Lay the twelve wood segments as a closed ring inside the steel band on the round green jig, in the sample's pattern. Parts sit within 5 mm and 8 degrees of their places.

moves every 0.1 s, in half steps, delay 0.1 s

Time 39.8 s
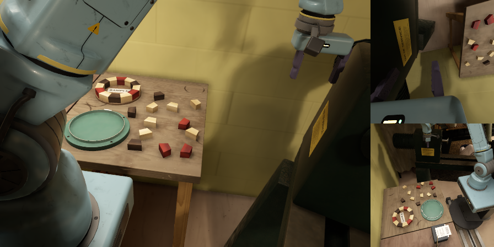C535 R564555383500600501401500511072e513468331

hold
R496502501
R492506501
R480518505498502501500
R465534508496504501500
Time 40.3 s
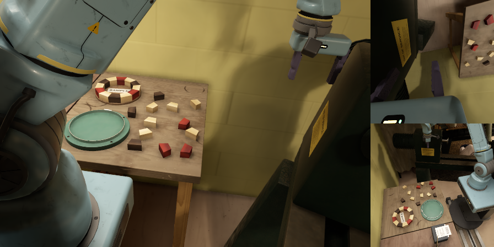C535 R563556384500600500401500512072e513468331

R450550514496506499500
R435560515496506499464
R430566517494508500500
R430568517492508503500
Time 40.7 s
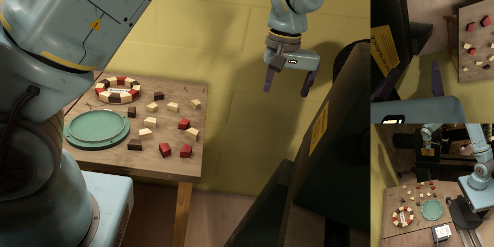C535 R551567386499600497401500516067e511468335

R426572518494508502500
R428570517494508500500
R430568517494508500500
R430568517494508502500
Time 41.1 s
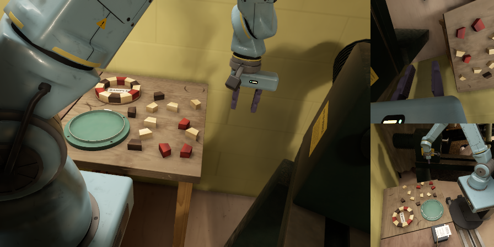C535 R536583390498600492402500522036e510471345

R428570517494508502500
R428570519494506502500
R430568517492506503500e495538563
R431566516494508502500e491540563
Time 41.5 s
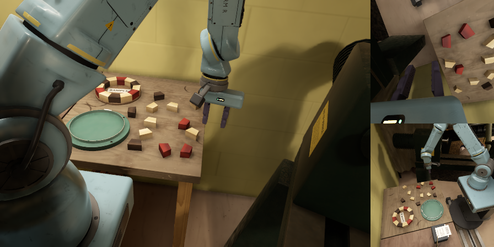C535 R520598394496599487404500527036e509477358

R441562515496508501500e487538560
R452554513496506501500e489536553
R470540506e494528536
R486530503498500501500e498522524
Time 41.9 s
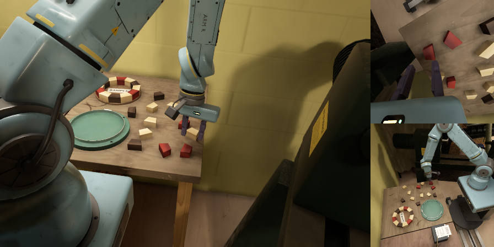C535 R508611397494599484405499532036e507485371

R496520499e502514512
R500510500
R500504500
hold
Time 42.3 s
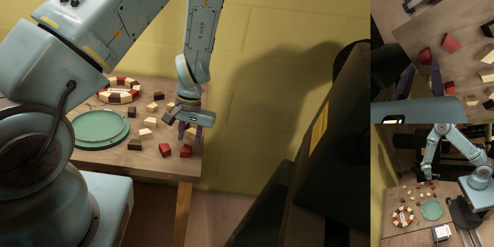C535 R507614397494598484405500532036e507489375

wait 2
R499510498
R499520496
R498526494
R501526496
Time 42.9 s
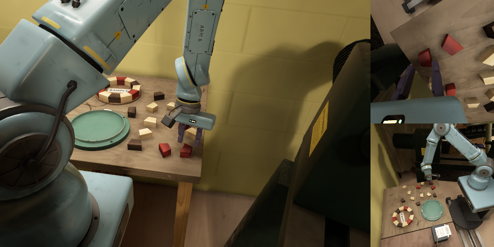C535 R507617397494598483405500532036e507490376

R502520495
R505512496
hold
R500502500
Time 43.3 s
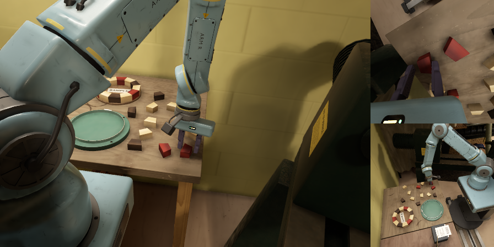C535 R507621395494598483405500532036e508493378

R500500500500500500464
R500500500
hold
hold
hold
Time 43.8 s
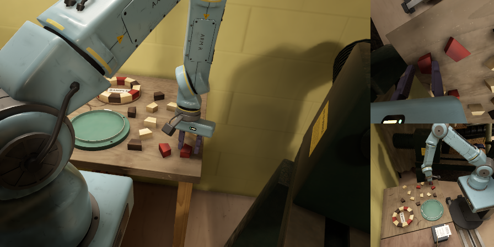C535 R508621395494598483405500532036e508494378

hold
hold
hold
hold
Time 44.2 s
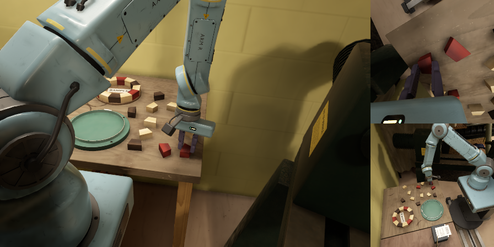C535 R508621395494598483405500532024e508494378

hold
R500494500
R496482501
R482460502500496500500
